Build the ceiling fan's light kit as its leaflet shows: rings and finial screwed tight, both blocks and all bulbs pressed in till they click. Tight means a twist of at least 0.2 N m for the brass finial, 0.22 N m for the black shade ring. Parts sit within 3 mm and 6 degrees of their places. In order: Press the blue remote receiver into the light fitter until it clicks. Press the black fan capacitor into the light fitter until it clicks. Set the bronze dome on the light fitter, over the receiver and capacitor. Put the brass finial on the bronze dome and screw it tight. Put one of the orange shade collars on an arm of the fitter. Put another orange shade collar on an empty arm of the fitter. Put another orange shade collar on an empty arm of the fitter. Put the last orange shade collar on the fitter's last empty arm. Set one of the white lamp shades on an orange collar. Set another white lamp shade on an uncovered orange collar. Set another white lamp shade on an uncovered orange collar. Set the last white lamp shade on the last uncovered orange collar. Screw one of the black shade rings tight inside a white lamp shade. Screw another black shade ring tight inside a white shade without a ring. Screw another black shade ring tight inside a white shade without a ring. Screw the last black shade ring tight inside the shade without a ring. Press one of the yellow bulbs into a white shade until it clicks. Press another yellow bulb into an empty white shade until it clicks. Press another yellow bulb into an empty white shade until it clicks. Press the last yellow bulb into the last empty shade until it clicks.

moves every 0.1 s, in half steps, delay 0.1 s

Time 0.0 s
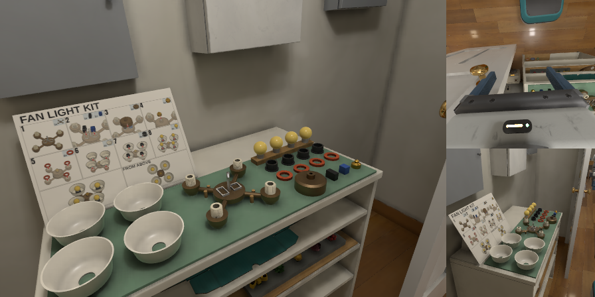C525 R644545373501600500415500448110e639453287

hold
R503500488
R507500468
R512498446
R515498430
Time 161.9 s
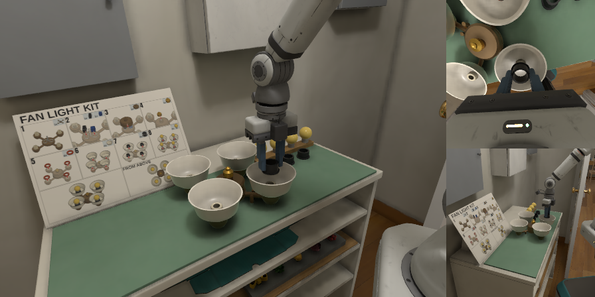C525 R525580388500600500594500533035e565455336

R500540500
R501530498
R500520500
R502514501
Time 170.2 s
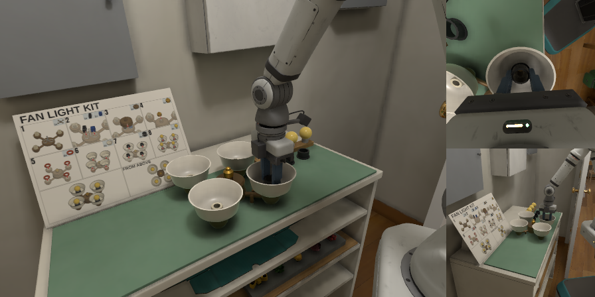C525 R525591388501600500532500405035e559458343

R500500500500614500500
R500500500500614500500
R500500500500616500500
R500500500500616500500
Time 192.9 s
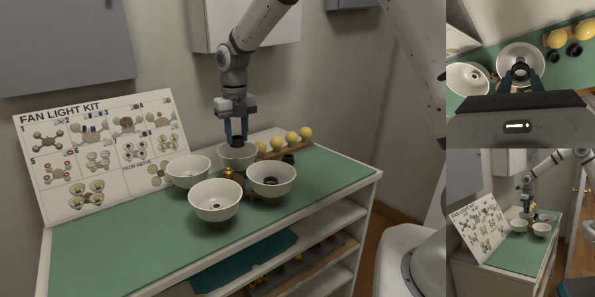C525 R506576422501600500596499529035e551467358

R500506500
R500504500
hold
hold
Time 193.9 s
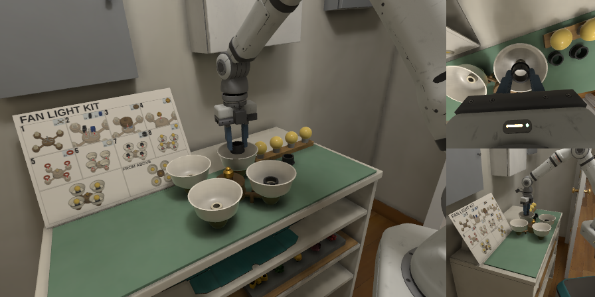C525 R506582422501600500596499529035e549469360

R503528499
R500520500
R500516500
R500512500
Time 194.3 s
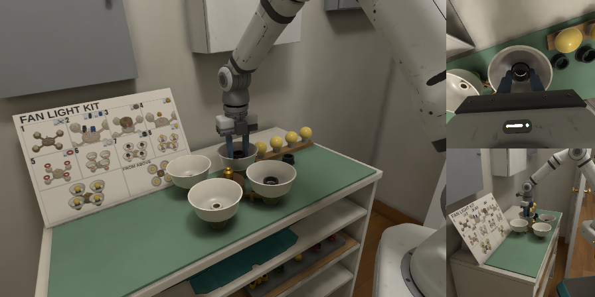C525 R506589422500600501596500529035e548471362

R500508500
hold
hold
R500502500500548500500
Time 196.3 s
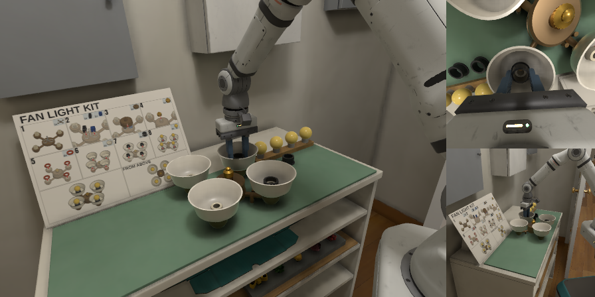C525 R506590422500600501403501477035e547472363

R502502501499618502500
R503502499499618502500
R503502499501620503500
R501502498501620503500
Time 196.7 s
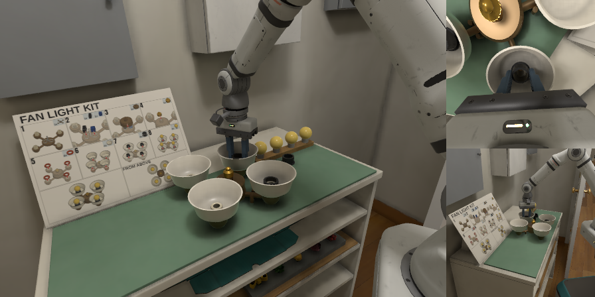C525 R506590422501600500421500561035e547472363

R500502500501618503500
R500502500501618503500
R500502500501620503500
R500502500501620503500
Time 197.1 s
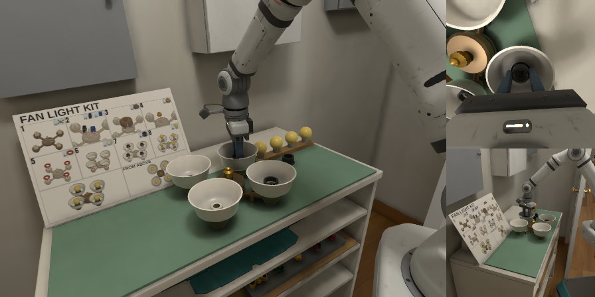C525 R506590422501600500497500600035e547472363

R500502500501610503500
R500502500500568500500
R500502500500526500500
hold
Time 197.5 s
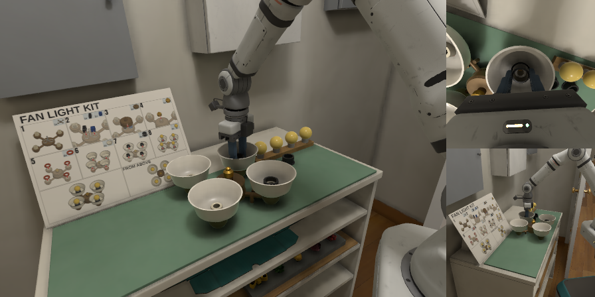C525 R506590422500600500564500577035e547472363

hold
R500502500500500500510
R500502500500500500509
hold
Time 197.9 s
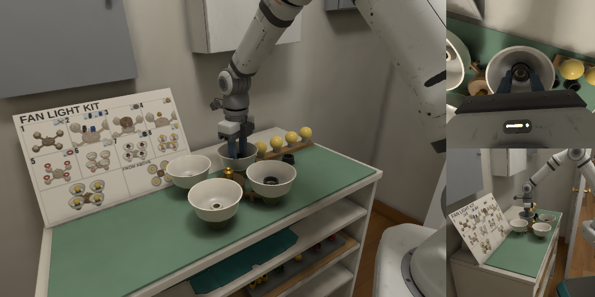C525 R506591422500600501566499575036e547472363

hold
R500498500500492500500
R500498500500452500500
R500500500500408500500
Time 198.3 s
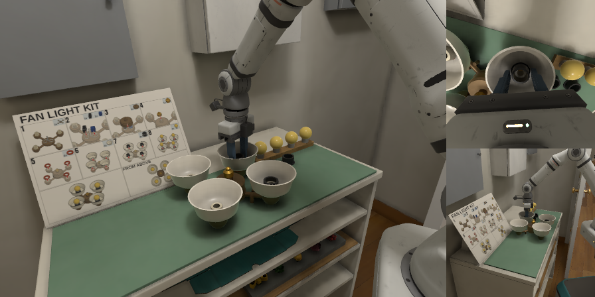C525 R506591422500600500565500576044e547472363

R500500500500390500500
R500500500500386500500
R500500500503386499500
R502500501503386499500
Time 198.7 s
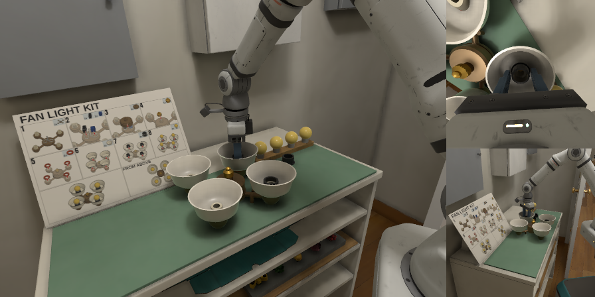C525 R506591422500600500495500600044e547472364

R500498500500384500500
R500498500498384499500
R500500500501386498500
R500500500501386498500
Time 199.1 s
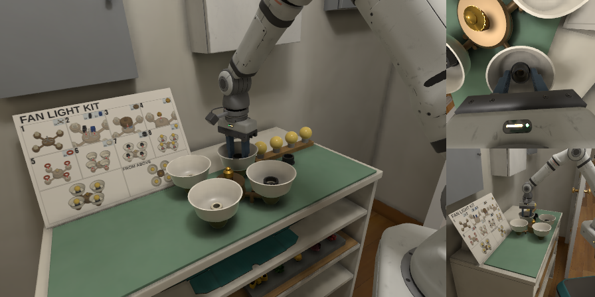C525 R506591422500600500421500561044e547472363

R501500498500386500500
R500500500500386500500
R500500500501386498500
R500500500501386498500
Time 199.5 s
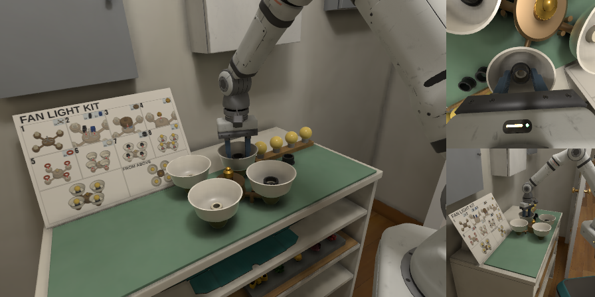C525 R506591422500600500402500481044e547472363

R500500500500386500500
R502498501500386500500
R500498500501384498500
R500500500501384498500
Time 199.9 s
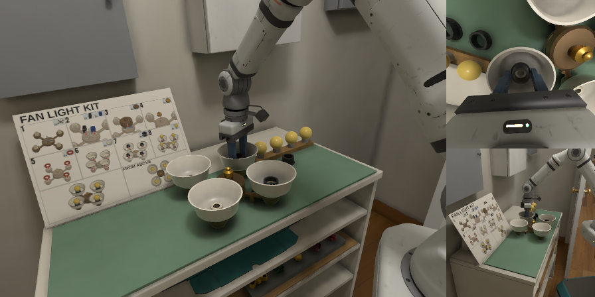C525 R506591422500600500450500413044e547472364

R500500500500386500500
R500500500500386500500
R500500500502386501500
R500500500502394501500
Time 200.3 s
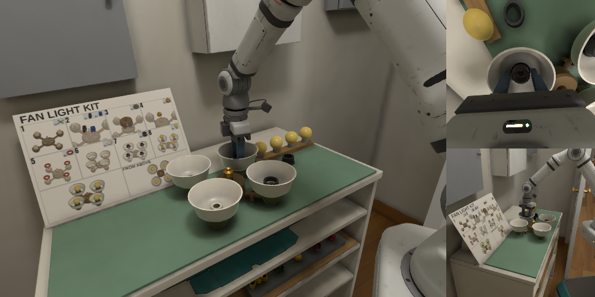C525 R506591422500600500533500406044e547472364

R502500501501432498500
hold
R499500497500496500500
hold
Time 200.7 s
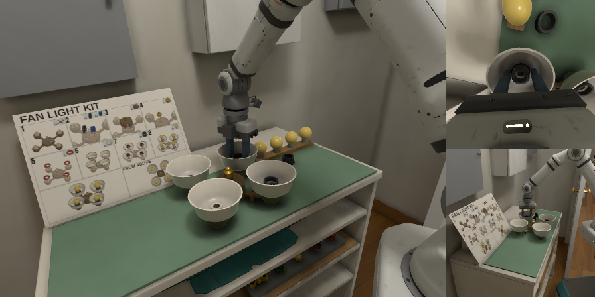C525 R507591422500600501575500434044e547472364

R500498500
R500498500500502500460
R500500500500500500460
R500500500500500500460
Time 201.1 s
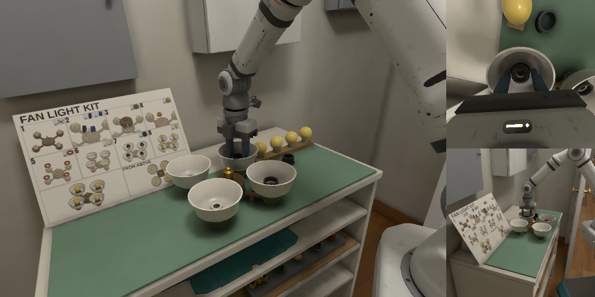C525 R506591422500600501575500434044e547472363

R500500500500500500460
hold
hold
R502500501500508500500
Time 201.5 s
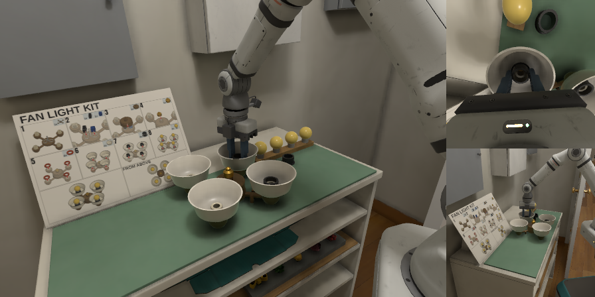C525 R506591422500600501575500434035e547472363

R502500501500548500500
R502500501500590500500
R502500501499610502500
R502500501499616502500
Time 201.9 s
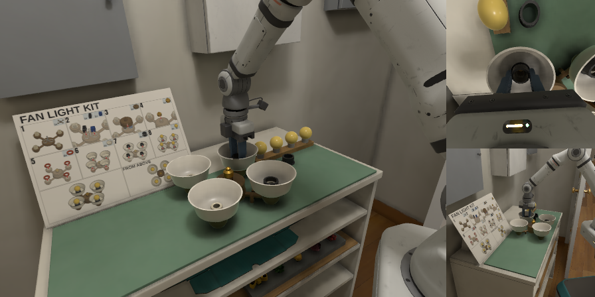C525 R506591422500600501540500408035e547472363

R502500501499616502500
R502500501500614500500
R502500501500614500500
R502500501499616502500
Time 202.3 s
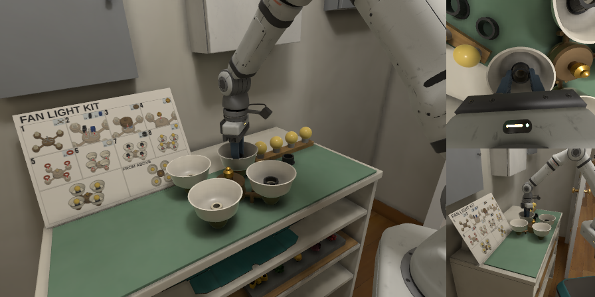C525 R506591422500600501457501410035e547472363

R500500500499616502500
R500500500499614502500
R500500500499614502500
R500500500499616502500
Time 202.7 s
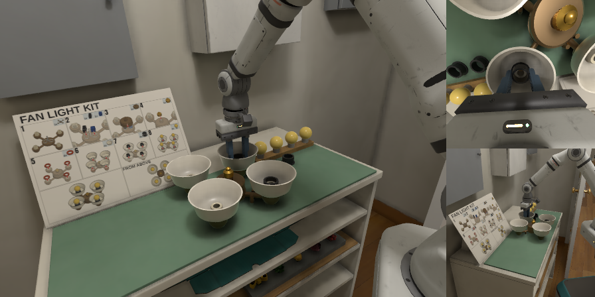C525 R506591422501600501403501474035e547472363

R500500500499616502500
R500500500499614502500
R500500500500614504500
R500500500501614503500
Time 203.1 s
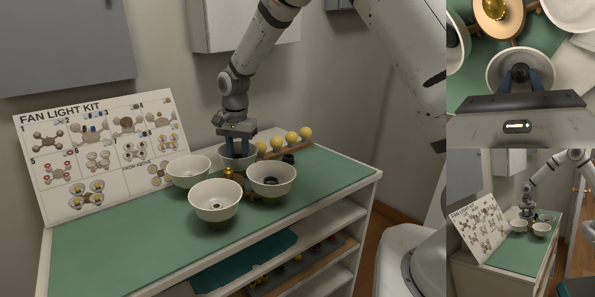C525 R506591422501600500417501556035e547472364

R500500500501614503500
R500500500501614503500
R500500500501616503500
R500500500501616503500
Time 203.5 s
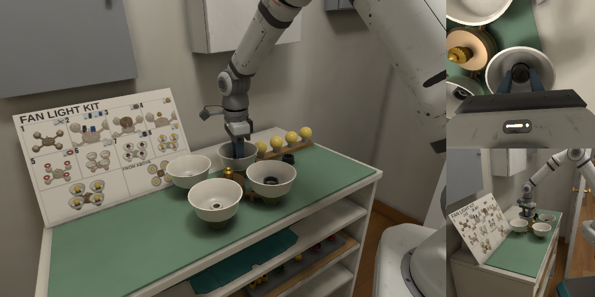C525 R506591422501600500488500599035e547472364

R500500500501614503500
R500500500502606501500
R500498500500568500500
hold
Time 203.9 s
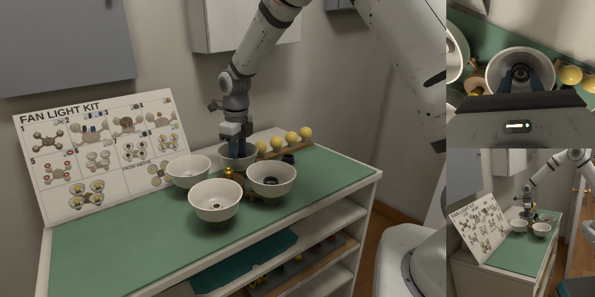C525 R506591422500600500562500578035e547472364

hold
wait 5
R500496500500500500510
R500496500500500500509
hold
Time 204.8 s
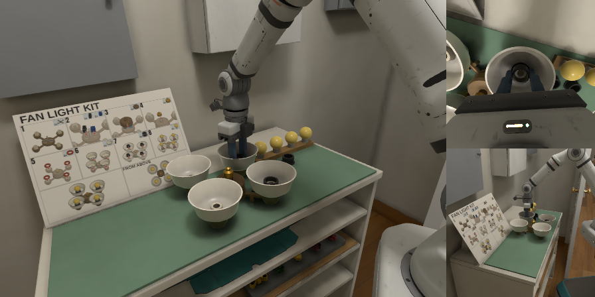C525 R506591422500600500566500575036e547472364

hold
R502500501500474500500
R503500499500430500500
R501500498500398500500
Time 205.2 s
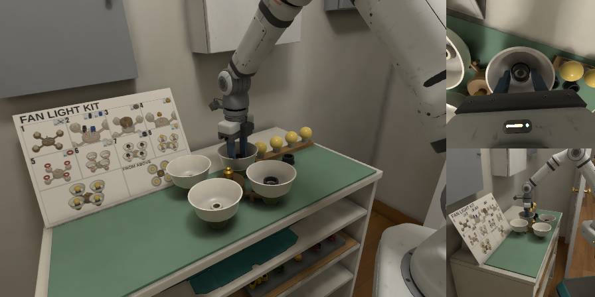C525 R506591422500600500560500580044e547472364

R500500500503386499500
R500500500503386499500
R500500500500386500500
R500500500498386499500
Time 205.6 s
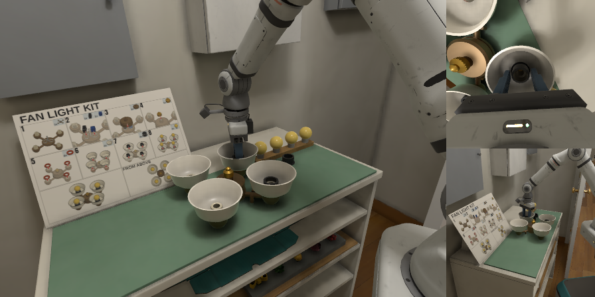C525 R507591422500600501484499599044e547472363

R500500500501386498500
R500500500501384498500
R500498500500384500500
R500500500500386500500
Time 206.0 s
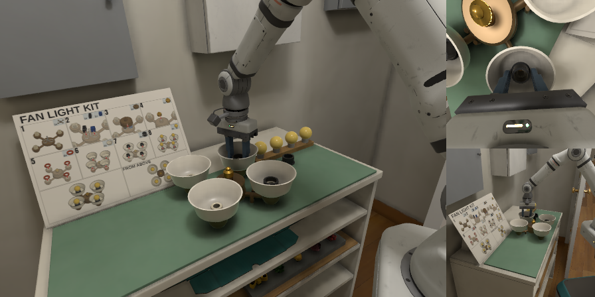C525 R506591422500600501415500553044e547472363

R500500500500386500500
R500500500501386498500
R500500500501386498500
R501500498500386500500
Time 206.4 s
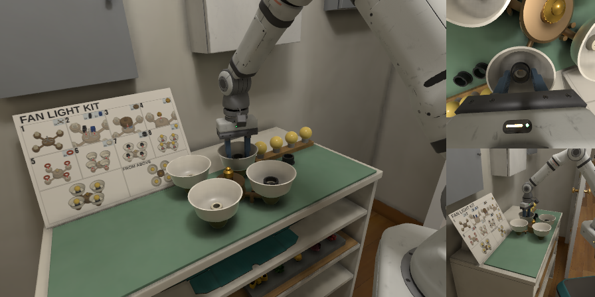C525 R506591422500600501405500470044e547472364

R501498498500386500500
R502498501501386498500
R500500500503384499500
R500500500500384500500
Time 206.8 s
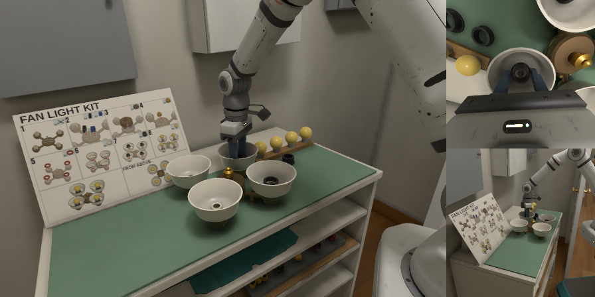C525 R507591422500600500460500409044e547472363

R500500500500386500500
R500500500501386498500
R500500500501386498500
R500498500500412500500
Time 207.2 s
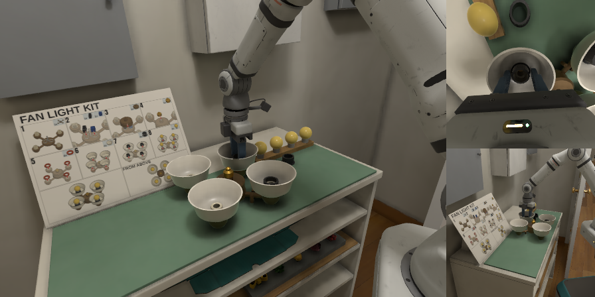C525 R507591422500600500543500410044e547472363

R500500500500456500500
hold
R500500500
hold
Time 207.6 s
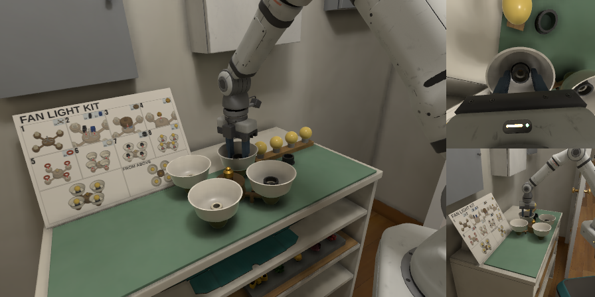C525 R506591422500600500576500434044e547472364

hold
R500500500500500500460
R500500500500500500460
R500500500500500500460
hold
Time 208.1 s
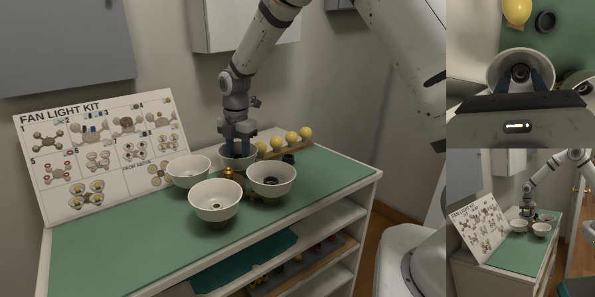C525 R506591422500600500575500434039e547472364

R500498500500500500464
hold
R500498500502508501500
R500498500502548501500
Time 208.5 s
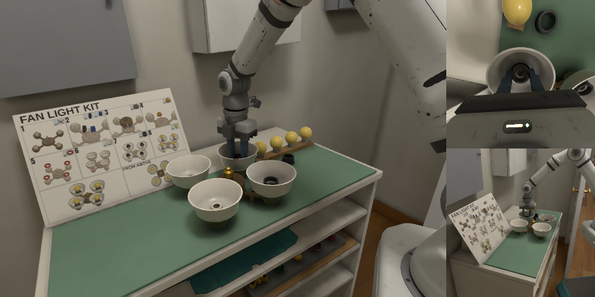C525 R506591422500600500575500434035e547472364

R500498500499590502500
R500498500499610502500
R500498500499614502500
R500498500499614502500
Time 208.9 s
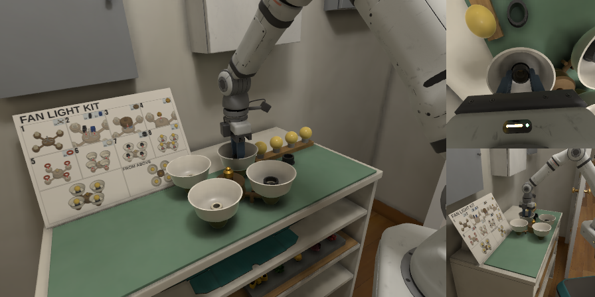C525 R506591422500600500519500402035e547472364

R500498500501616503500
R500498500500616500500
R500498500500614500500
R500498500499614502500
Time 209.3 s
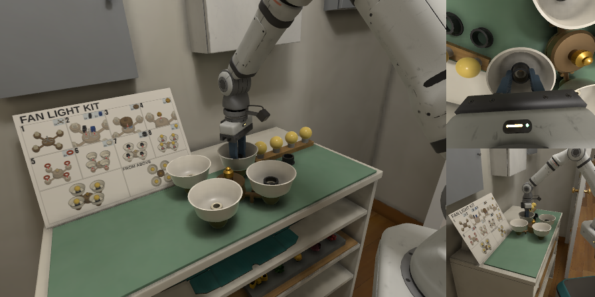C525 R506591422500600500438501422035e547472364

R500498500499614502500
R500498500499614502500
R500498500499616502500
R502498501499616502500
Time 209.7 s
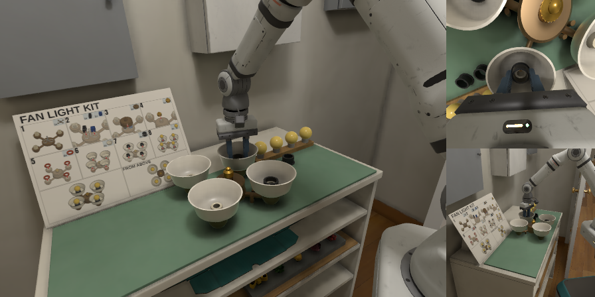C525 R506591422501600501400501495035e547472363

R502498501499614502500
R502498501501614503500
R502498501501616503500
R502498501499616502500
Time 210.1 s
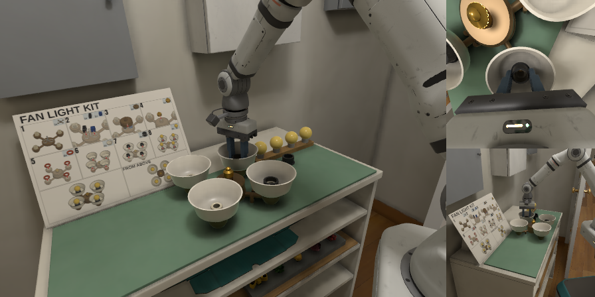C525 R506591422501600501431500572035e547472364

R502498501499614502500
R502498501501614503500
R502498501502616501500
R502498501500616500500
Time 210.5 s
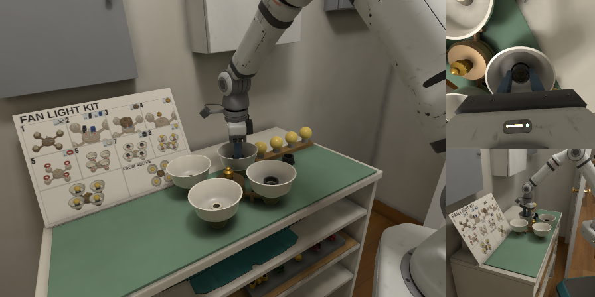C525 R506591422500600500510500600035e547472364

R502498501500606500500
R503498499500566500500
R503498499500524500500
hold
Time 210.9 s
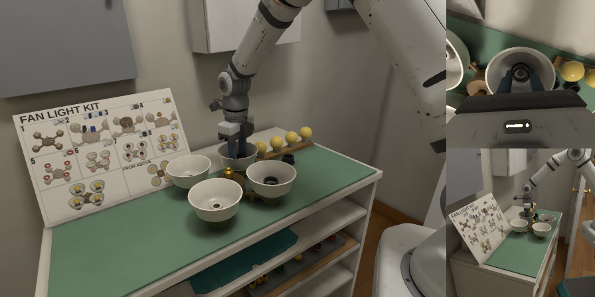C525 R506591422500600501566499576035e547472364

R503498499500500500500
R503498499500500500510
R503498499500500500509
hold
R500500500
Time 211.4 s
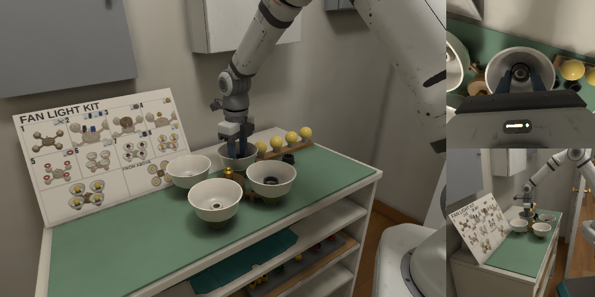C525 R507591422500600501566499575044e547472364

R498500499500492500500
R500500500500452500500
R500500500500410500500
R500500500500392500500
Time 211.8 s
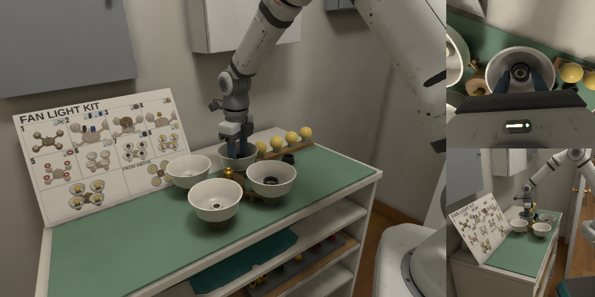C525 R506591422500600501554500584045e547472364

R500500500501388498500
R501500498501388498500
R500500500500388500500
R500498500500388500500
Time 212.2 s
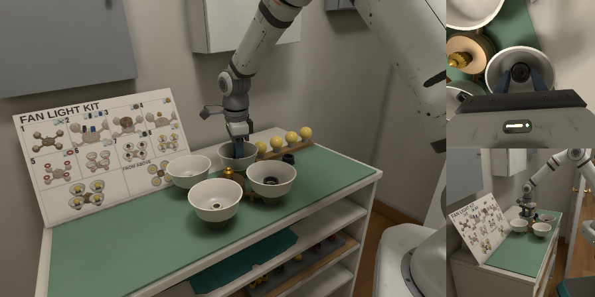C525 R506591422501600501476500597044e547472364

R500498500500388500500
R501500498500388500500
R500500500501388498500
R500500500501388498500
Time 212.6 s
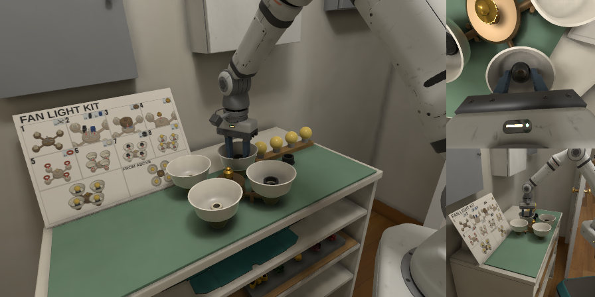C525 R506591422500600500412500547044e547472364

R500500500500388500500
R502500501500388500500
R502500501500388500500
R500498500501388498500
